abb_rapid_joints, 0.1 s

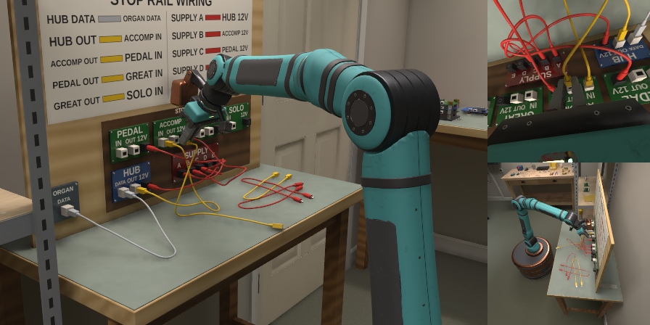R joints 31 7 89 19 50 -32, 769 -362 1040, 61 -8 -79, 12 99 -1, 12. Base. Camera -80 788 1374, 49 -83 -27, -86 -51 1
MoveAbsJ [31.1,6.6,88.8,18.8,50.2,-31.8], vmax, fine, tool0;
g_MoveTo 11.8;
Set_base [0.0,0.0,0.0];

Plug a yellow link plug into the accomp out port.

MoveAbsJ [30.7,7.6,87.6,18.5,50.2,-31.3], vmax, fine, tool0;
g_MoveTo 1.1;
Set_base [-0.1,0.0,0.0];
